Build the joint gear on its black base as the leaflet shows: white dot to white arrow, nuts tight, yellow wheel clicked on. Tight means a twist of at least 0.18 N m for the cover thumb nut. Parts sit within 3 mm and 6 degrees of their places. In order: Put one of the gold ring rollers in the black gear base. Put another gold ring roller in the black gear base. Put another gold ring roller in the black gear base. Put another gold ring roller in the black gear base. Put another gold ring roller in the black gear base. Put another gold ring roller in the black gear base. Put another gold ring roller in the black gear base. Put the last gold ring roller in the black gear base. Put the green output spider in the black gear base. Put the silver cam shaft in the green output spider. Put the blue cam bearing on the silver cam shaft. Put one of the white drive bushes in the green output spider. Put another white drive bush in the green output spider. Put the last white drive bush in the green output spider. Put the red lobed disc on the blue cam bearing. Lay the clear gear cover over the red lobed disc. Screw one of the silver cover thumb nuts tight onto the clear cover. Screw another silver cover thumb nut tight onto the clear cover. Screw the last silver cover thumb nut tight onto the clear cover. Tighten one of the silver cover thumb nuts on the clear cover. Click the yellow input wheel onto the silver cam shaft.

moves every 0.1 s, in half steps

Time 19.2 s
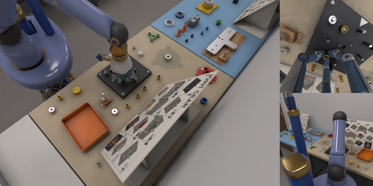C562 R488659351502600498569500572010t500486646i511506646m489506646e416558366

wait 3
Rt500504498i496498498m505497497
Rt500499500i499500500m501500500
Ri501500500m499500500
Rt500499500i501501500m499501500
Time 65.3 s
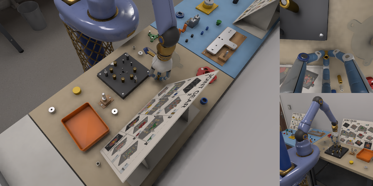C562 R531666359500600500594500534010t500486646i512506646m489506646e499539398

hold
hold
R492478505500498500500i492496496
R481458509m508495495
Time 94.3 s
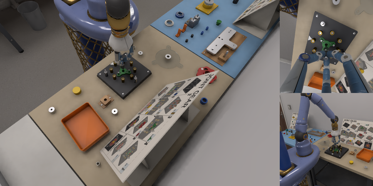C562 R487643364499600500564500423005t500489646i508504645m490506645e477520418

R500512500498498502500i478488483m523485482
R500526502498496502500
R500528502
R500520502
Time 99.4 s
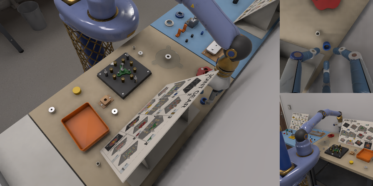C562 R580655328503599488568489428041t500472647i525514646m475514647e522577392

hold
hold
hold
R502514506500500498500
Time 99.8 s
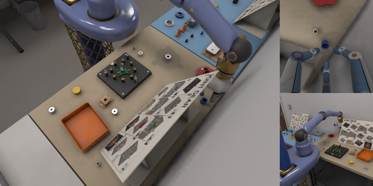C562 R581655327504599487568488428041t500472647i525514646m475514647e522578391

R505528512
R503536510
R500538506
R500536502
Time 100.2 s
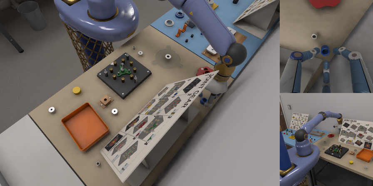C562 R582662329504599487568488428041t500472647i525514646m475514647e523580392

R500528502
R500516500
hold
hold
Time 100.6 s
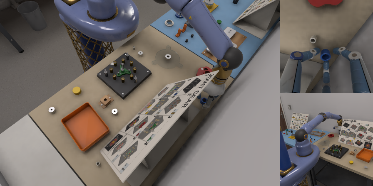C562 R582666329504599487568488428041t500472647i525514646m475514647e524582392

Rt500504500i498499500m503498500
Rt500506500i493496500m505497500
Rt500506500i496497500
Rt500506500i496497500m505497500
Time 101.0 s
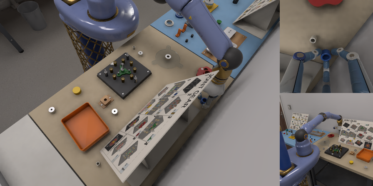C562 R582666329504599487568488428030t500478647i520512647m480512647e524582392

Rt500502500m502499500
Rt500507497i491495496m509495496
Rt500514493i482490490m518490490
Rt500519490i477487486m523487486
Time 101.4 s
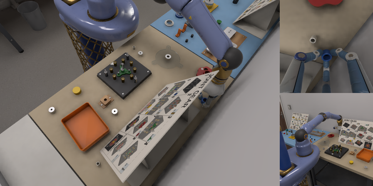C562 R582666329504599487568488428023t500481646i517510645m483510646e524582392

Rt500518491i478488487
Rt500518491i477487486m523487486
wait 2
R493482509i478487487
R481466521500496500500
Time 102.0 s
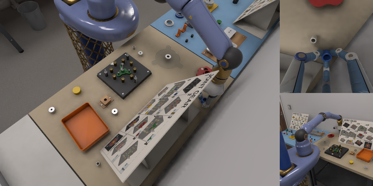C562 R581666329504599487568488428022t500482646i517510645m483510645e523580393

R465460543500492500500e495408542
R448466564500488502500
R435468577500484502500m522487487
R429470579500480504500
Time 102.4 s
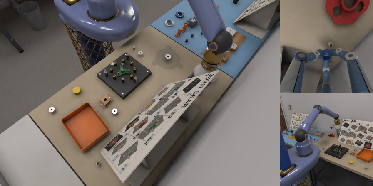C562 R571658341506599487574487434022t500482646i517509645m483510645e520558403

R423474578502480504500
R419478574502480504500
R412478562502480504500
R405480551502478504500
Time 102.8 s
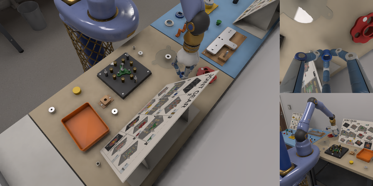C562 R554653356506599488583488446022t500482646i517509645m483510645e509539411

R398482535502478504500
R395482522502480504500
R392482508504480504500
R392482500504480502500
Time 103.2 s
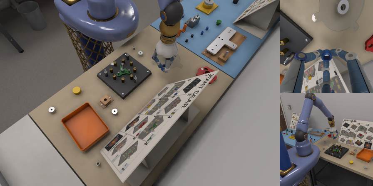C562 R532649362507599490591490460022t500482646i517509645m483510645e495528413

R392480498504482502500
R392480500502482502500
R392480502502484502500
R394480504502486502500
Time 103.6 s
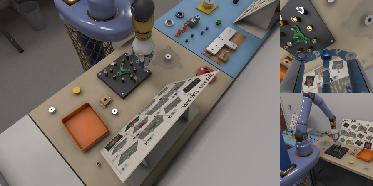C562 R509645362508599492596490472022t500482646i517509645m483510645e480522414

R400480505502488502500
R408482507502488502500
R428490507502492502500
R450498506502496502500
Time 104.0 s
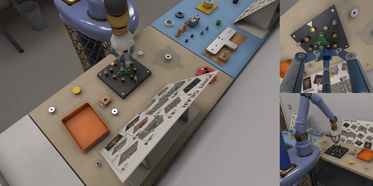C562 R490642363508599493598491480022t500482646i517509645m483510645e469518418

R474504502
R490506501
hold
hold
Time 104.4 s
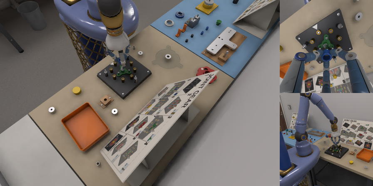C562 R486643364507600494598492480022t500482646i517509645m483510645e468518418

hold
R502508500500500504500
R502514502500500506500
R502516502t500517492i478488488m521487488
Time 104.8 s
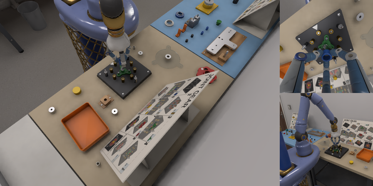C562 R486644364506600494598493481022t500482646i517509645m483510645e470519417

R500516502
R498520500
R498526498
R498530498t500516492i480489488m520489488
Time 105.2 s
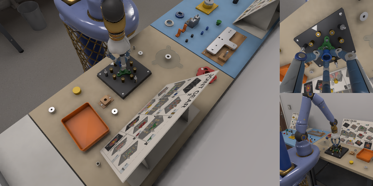C562 R486649364505600495598494480022t500482646i517509646m483509646e472520413

R500532498t500515493i481490490m519489489
R500526500t500514493i482490490m519490490
R500520500m518490490
R498518500i483490490
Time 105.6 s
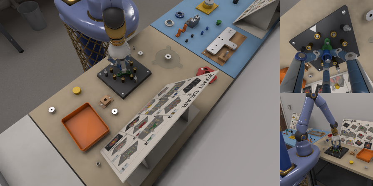C562 R486655364505600495598494480022t500482646i517509646m483509646e473523408

R498520500
R500520500
R500518500
R500512500
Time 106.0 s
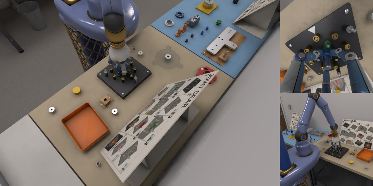C562 R486659364505600495598494480022t500482646i517509646m483510646e474525404

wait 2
Rt500511495i487493493m514492493
Rt500504499i495497498m505497498
Rt500499500i501500500m499500500
Rt500499500i501500500m499501500
Rt500498500i501501500m499501500
Rt500498500i501501500m498501500
Rt500494500i504503500m496502500
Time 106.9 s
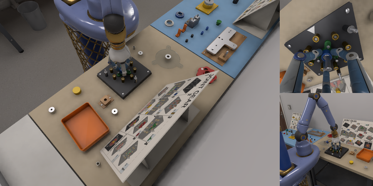C562 R486660364505600494598494480028t500479646i519511646m480511646e474525403

Ri505503500m496502500
Rt500496500i504502500m497502500
Rt500498500
hold
hold
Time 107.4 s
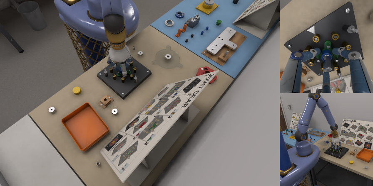C562 R486660364505600494598494480038t500473646i524513646m477513646e474525403

R500480500e503490520
R502460502
R513450513502502500500
R526456528502506500500
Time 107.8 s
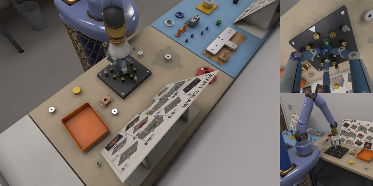C562 R487653365505600495598494480039t500473646i524513646m476513646e474522410

R549468547502512500500
R571480561502516502500
R585488562502520502500
R592494552502522500500
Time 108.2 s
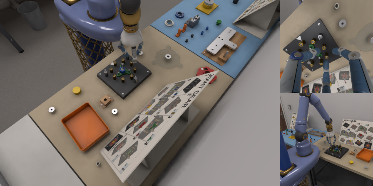C562 R498648375504600495596495471039t500473646i524513646m476513646e477519421

R599498533504524500500
R605500515504526500500
R608502494502526500500
R605504476502528500500
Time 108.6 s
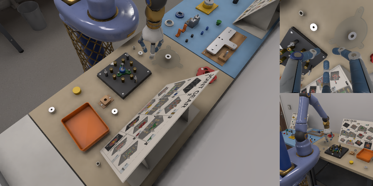C562 R523648380502600496588496452039t500473646i524513646m476513646e488522422

R599504461504528498500
R597506449502528498500
R592506441502528498500
R590506435502526500500
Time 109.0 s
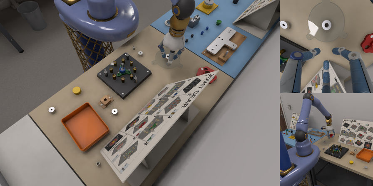C562 R541648373501600498577498437039t500473646i524513646m476513646e502531417

R587508430502526500500
R585510428500526498500
R583510426500524498500
R581512426500522498500
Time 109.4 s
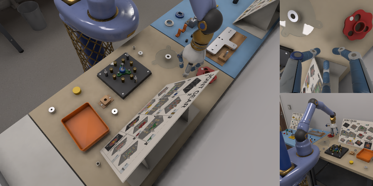C562 R560650359500600499564499423039t500473646i524513646m476513646e515546408

R575514428500520498500
R568516435500516498500
R548518448500512498500
R531520462500508498500
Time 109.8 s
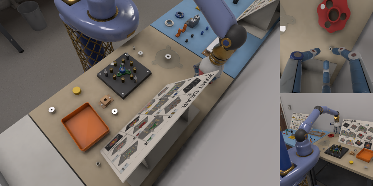C562 R576653345499600500552501415039t500473646i524513646m476513646e522565399

R516514477
hold
hold
hold
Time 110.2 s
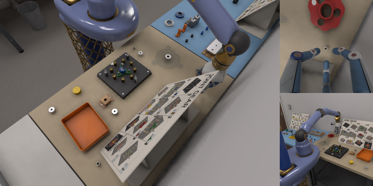C562 R578655342500600500551500414039t500473646i524513646m476513646e523570397

hold
R498514500t500502500i499500500m502499500
R496532502t500505500i497498500m504498500
R498542502498502500500
